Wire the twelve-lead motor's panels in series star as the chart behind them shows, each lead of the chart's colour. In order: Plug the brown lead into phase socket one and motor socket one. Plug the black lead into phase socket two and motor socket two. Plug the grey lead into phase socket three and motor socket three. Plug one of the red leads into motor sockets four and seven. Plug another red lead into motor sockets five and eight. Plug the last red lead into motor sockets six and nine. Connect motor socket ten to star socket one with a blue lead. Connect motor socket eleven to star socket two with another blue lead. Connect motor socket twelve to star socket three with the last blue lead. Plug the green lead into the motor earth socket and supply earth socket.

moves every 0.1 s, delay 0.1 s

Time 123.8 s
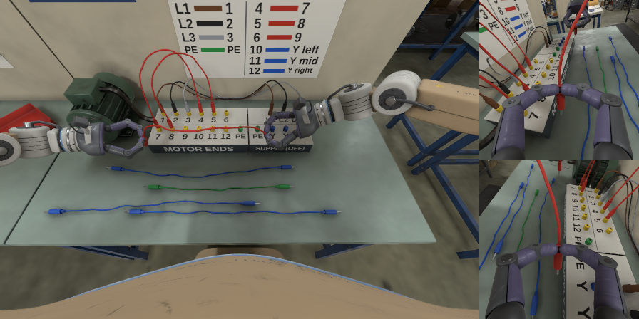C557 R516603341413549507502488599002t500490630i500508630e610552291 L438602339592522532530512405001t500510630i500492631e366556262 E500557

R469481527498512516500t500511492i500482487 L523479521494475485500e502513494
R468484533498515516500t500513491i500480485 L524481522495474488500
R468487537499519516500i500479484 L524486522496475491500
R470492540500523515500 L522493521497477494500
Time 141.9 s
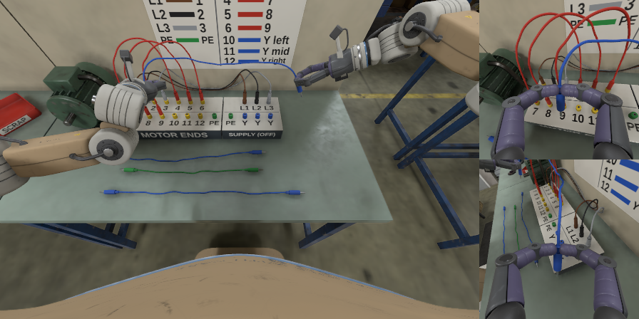C557 R540586376417551522540527588002t500489630i500508631e593538301 L436586373476545586597510521000t500510629i500493630e400571289 E500557

R466508514495518506500t500512492i500481487e499525498 L509508524494498501500
R457513509498521506500t500514491i500479485e511543490 L510512518496500500500
R454514504505523506500i500478484e511562482 L510514511501501501500
R454515499511523506500e500572475 L509516505507501501500
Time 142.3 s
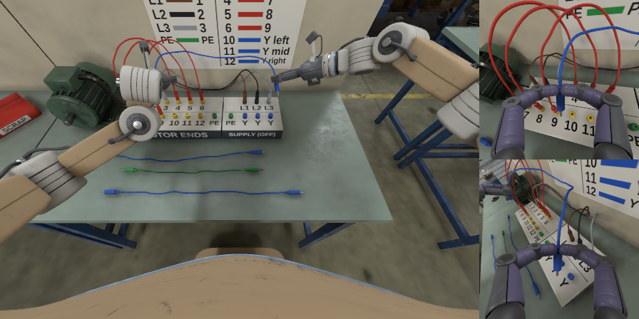C557 R523592382422545543559533573001t500490629i500507630e594555298 L440591382475551583597512522000t500510629i500493630e413580288 E500557

R460515494518521506500e491573470 L507517499515500501500t500487491i500521485
R467517490523516505500e484564468 L506519495521500500500t500490494i500516490
R476518489525510504500 L504519492524500500500t500492496i500513492
R482519490526506503500 L504519491524500500500t500493496i500512493
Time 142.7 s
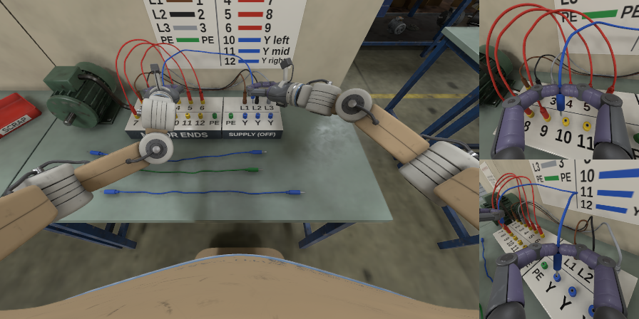C557 R509599381432524569573519566001t500490630i500507631e590580286 L442599381475527593597505525001t500510630i500493631e414586284 E500557

R490518492523503502500 L503518493522500501500t500491494i500515490
R495516494519502501500 L502516495518500501500t500492495i500513492
R498510496512501500500t500512492i500481487 L501509497511501501500t500493496i500512493
Rt500509495i500486491 L500503498i500511493
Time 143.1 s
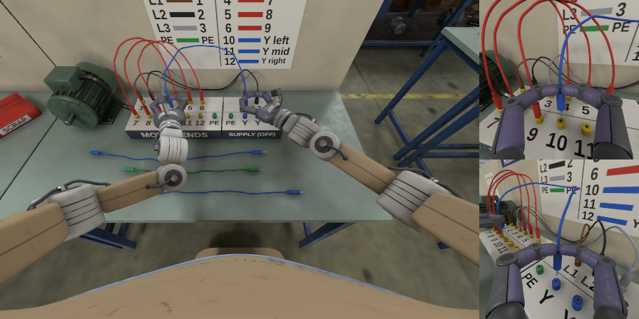C557 R507605379434504575575502566001t500490630i500507631e583588280 L443606379475504597597499525001t500510630i500493631e420592278 E500557

Rt500507496i500489493 L500499499501500500500
hold
hold
Ri500488493
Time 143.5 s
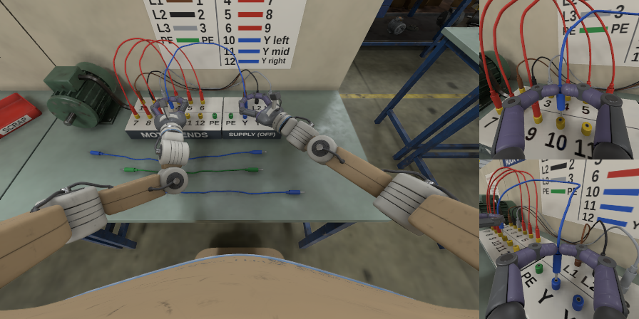C557 R506606379434503575575501566001t500489630i500508631e583589280 L443606379475503597597499525001t500511630i500493631e420592278 E500557

hold
R499498499 L499497500
hold
hold
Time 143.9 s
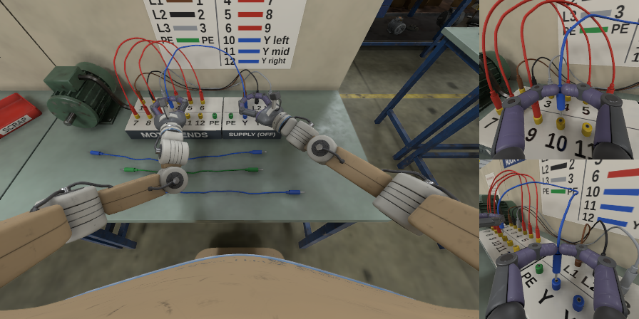C557 R506606379434503575575501566001t500489630i500508631e583589280 L443606380475503597597499525001t500511630i500493631e420592278 E500557

hold
hold
hold
hold
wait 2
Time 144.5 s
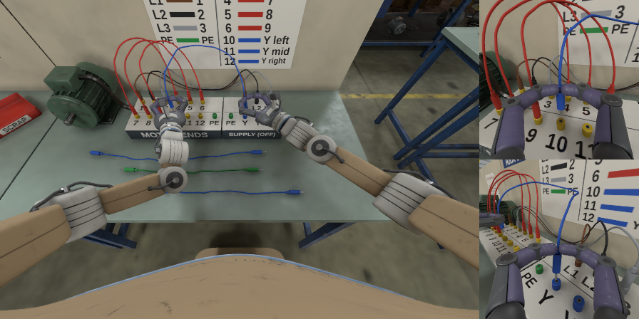C557 R506606379434503575575501566001t500489630i500508631e583589280 L443606380475503597597499525002t500511630i500492631e420592278 E500557

R500498499
R498498501502500498500 L500500498
R497499502504500497500 L500501497500500501500
R497500501 L500502497
R499501499 L500502498
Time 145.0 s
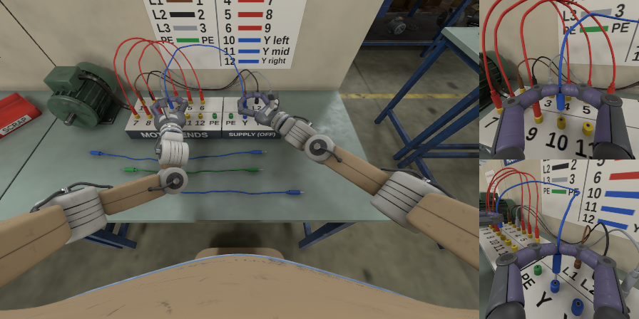C557 R505606380434503575575497566001t500489630i500508631e581588281 L443607379475503597597500525002t500511630i500492631e420592278 E500557

R500502499 L500503499
R501504498 L500504499
R501504497 L500505498
R502504496 L500505498
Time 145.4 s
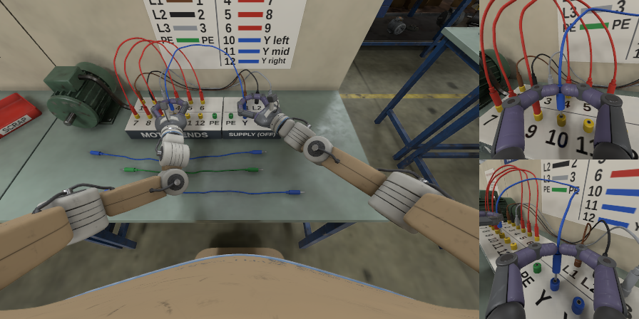C557 R505608380434502575575497566001t500489630i500508631e581589281 L443609379475503597597500525002t500511630i500492631e421593277 E500557

R503504496 L500504498
R504504496 L501503498
L501502498
Rt500508495i500487492
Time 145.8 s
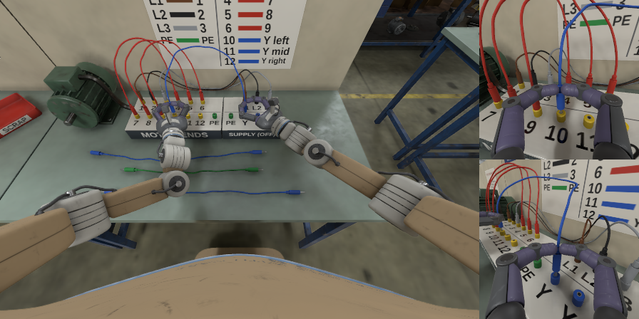C557 R506610379434502575575497566002t500489631i500508631e581590280 L443611379475502597597500525002t500511630i500492631e422594277 E500557

Rt500510493i500485490 Lt500491495i500514491
Rt500511492i500483488 Lt500492495i500513491
R500499498t500513492i500481487 Lt500493496i500512492
Rt500509494i500486491
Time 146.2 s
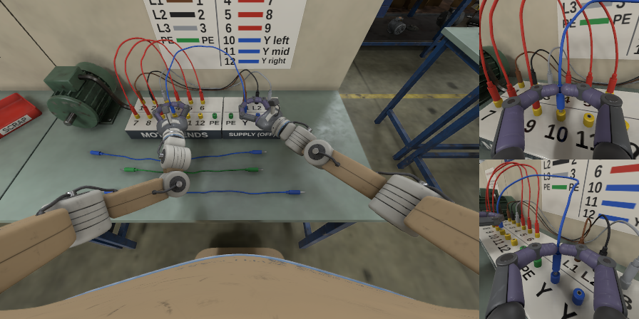C557 R506610379434502575575497566001t500489631i500508631e581590280 L443611379475503597597500525002t500511630i500492631e422594277 E500557

Rt500508495i500488493
hold
hold
R501501498 L500501498
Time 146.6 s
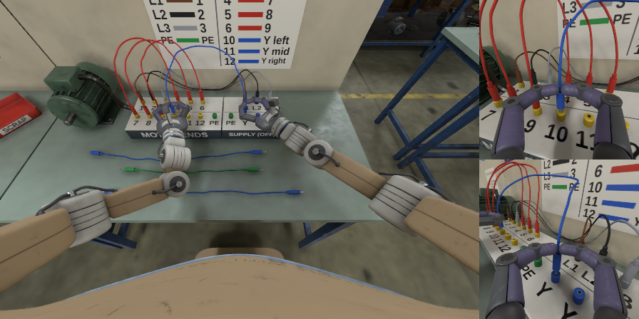C557 R506610379434502575575497566002t500489631i500508631e581590280 L443611379475503597597500525002t500511630i500492631e422594277 E500557

R502503497 L500503498
R501505497i500487492 L500505498
R501506498i500488493 L500506499
R501509499t500509494i500486491 L500509499t500491495i500514490
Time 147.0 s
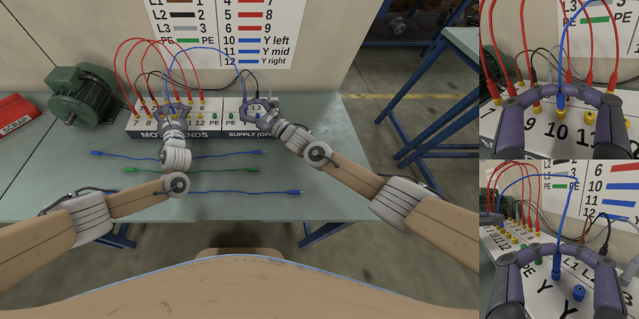C557 R507612379434502575575497566002t500489631i500508632e580590280 L443613379475502597597500525002t500511630i500492631e423594277 E500557

R501511499t500511493i500484489 L500511499t500490494i500516489
Rt500512492i500482487 Lt500488493i500518487
R500505500t500513490i500480485 L500507499t500487491i500520485
Rt500515489i500478483 Lt500486490i500522484
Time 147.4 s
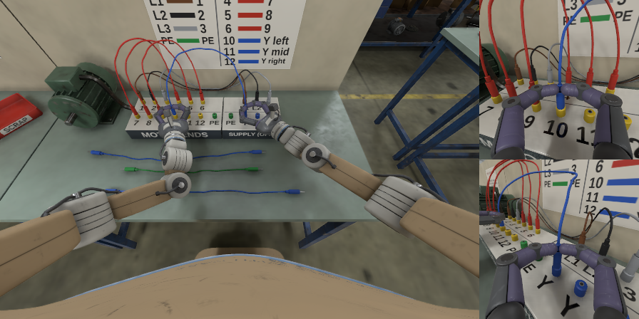C557 R507614379434501575575497566002t500489631i500508632e578590281 L443614380475502597597499525002t500510630i500492631e424594277 E500557

Ri500477482 Lt500485490i500523483
Rt500512492i500482487 Lt500489493i500518488
R501501500t500504498i500493497 L500503499t500496498i500507497
R501498500t500499500i500501500 L500499499t500501500i500499500
Rt500497500i500503500 L500498499t500504500i500497500
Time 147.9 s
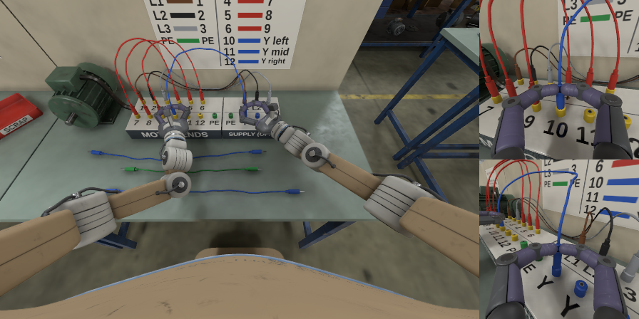C557 R507614379434502575575498566002t500489631i500508632e579590281 L443614380475502597597500525002t500511631i500492632e424594277 E500557

R501498498500500499500t500494500i500506500 L500498497500501500500t500506500i500495500
R506497492500497499500t500488500i500513500 L502497490501505500500t500512501i500487499
R511495485500494499500t500489500i500510499 L503495482501511500500t500508500i500488499
R513493483499490499500t500496499i500506499 L503493479501518501500t500503499i500493499e451494490
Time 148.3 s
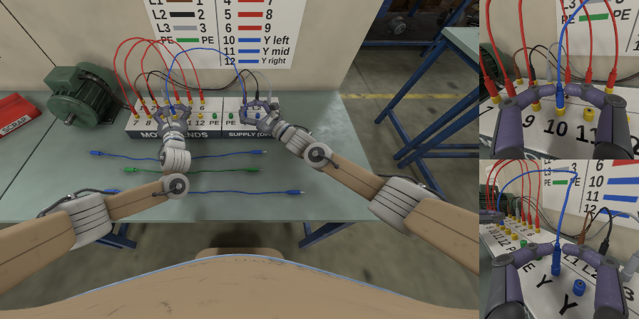C557 R508613377432503573573497568019t500480631i500516631e584590278 L444613377480503598598500520019t500519631i500484631e417595274 E500557

R513494484499486498500t500502499 L502493480502523503500t500499499e442486491
R512494487499483498500t500503500 L500495483502527505500i500501500
R510494488499482497500 L499495486502528506500t500499500
R509494488499482496500 L499495487501528507500
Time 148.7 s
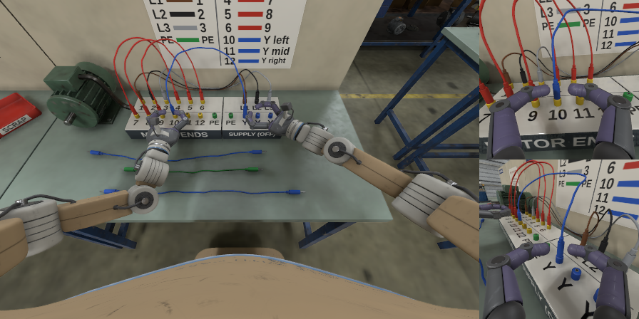C557 R513611371419506558558496581023t500480630i500519631e594584281 L445611369512501599599505488023t500520630i500480630e394587270 E500557

R510495488500481495500 L498495486501528510500
R509495487501482495500 L497495486501527512500
R509495486501482494500 L496496486500526514500
R509496485501482492500 L494496485500525516500
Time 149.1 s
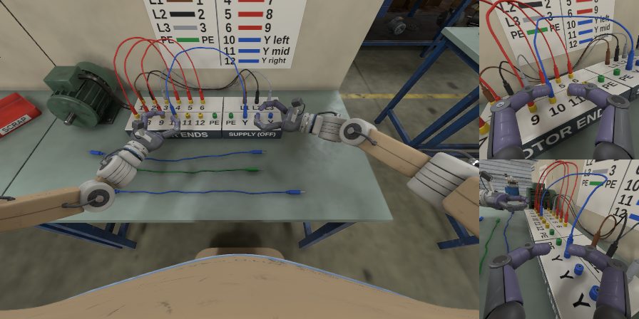C557 R516610365408512536535493593023t500480630i500519631e597575288 L445610364548504588586519452022t500520630i500481630e379574268 E500557

R510496483502483491500 L492496484499524518500e478462503
R511497480503483490500 L489497482498522520500
R512498477504484489500 L486498479497520522500
R512500474504485487500 L483499476495517523500
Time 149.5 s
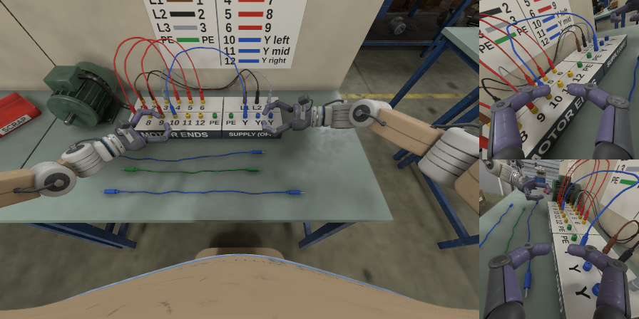C557 R520610357404524514511487599023t500480630i500519631e598564293 L442610356570521569559537429022t500520630i500481630e370559267 E500557

R512502470504486486500e513474505 L481500473493515524500
R513503466505487484500 L478501470491513525500
R514504463505489481500 L475502467489512525500
R514505460505491478500 L473505464487510525500
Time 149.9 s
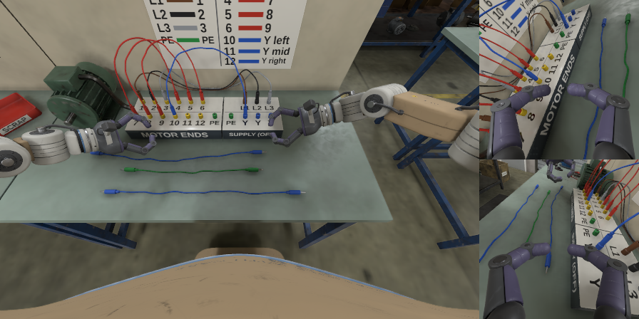C557 R525612344410544498489481597023t500480630i500519631e607555293 L433612344569551551530545416022t500520630i500481630e364546262 E500557

R514506458504493476500 L471506463486508525500
R513507458503497474500 L472507462484506524500
R512507459502500472500 L473507462483504523500
R512508461501502472500e497477507 L475508464482503521500
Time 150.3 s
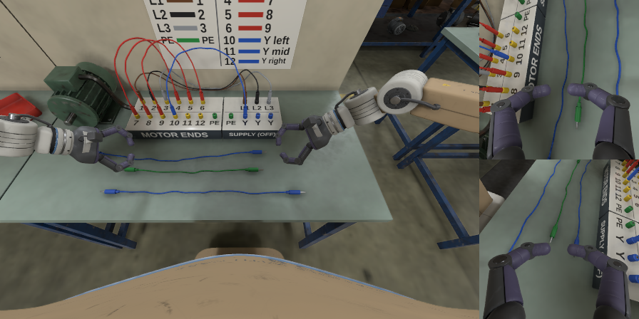C557 R531616327431573496476482595023t500480630i500519631e615546290 L421616329552580532507533406022t500520630i500481630e362539260 E500557

R511509464499504472500e487480512 L476510466482502519500e506491516
R510512468498506473500 L478512470483501517500e507492520
R508514471497507475500 L481514473485501515500
R507517478497506481500 L486518479488500511500
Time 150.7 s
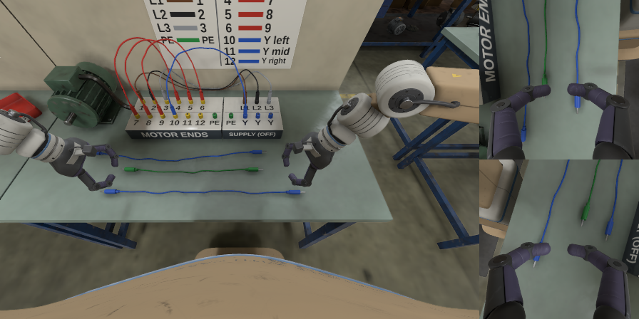C557 R536621313464593498478493597023t500480630i500519631e608540296 L411621315530595510499511401022t500520630i500481630e364536265 E500557

R504518485498505487500 L491518485491500508500
R503513492498503493500 L496512492
R501504496499501497500 L499503497498500502500
R501499498
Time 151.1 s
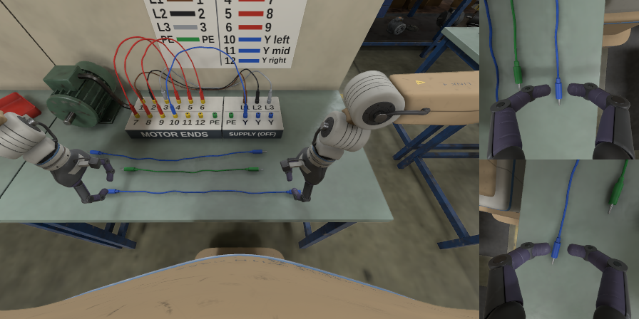C557 R538627308480598497483500599023t500480630i500519631e601541299 L407627309521598500498500400022t500520630i500481630e366537268 E500557

L501498499
hold
hold
L502499499
R501500500
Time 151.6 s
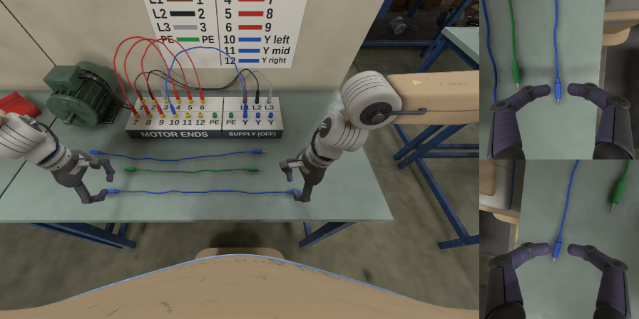C557 R538627308480598497483500599023t500480630i500519631e601541299 L407628309521598500498500400022t500520630i500481630e366537268 E500557

hold
hold
hold
R500508498502500492500 L501507501501500508500e509498516
R500517498503500485500 L501516502501500516500
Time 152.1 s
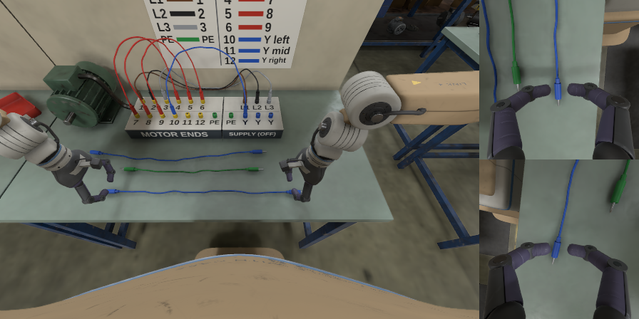C557 R539628308481598497483500599023t500480630i500519631e599541300 L407628310520598500498500400022t500520630i500481630e367537270 E500557

R499522499503499484500 L501522502500500516500
R501523499502500488500t500504500i500495500 L500523500500499512500t500496500i500505500
R501517498502500493500 L501517499
R501511497t500504500i500495500 L502511499501500503500t500496500i500505500
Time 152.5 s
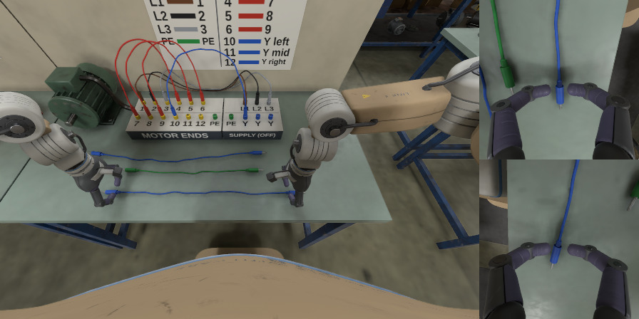C557 R539639308501600500483501598019t500482630i500517631e585546303 L407639310500600500499500400018t500518630i500483630e374542279 E500557

R501505498t500503500i500495500 L501504499t500497500i500505500
Rt500503500i500495500 Lt500497500i500505500
Rt500503500i500495500 Lt500497500i500505500
Rt500504500i500495500 L501499499t500497500i500505500
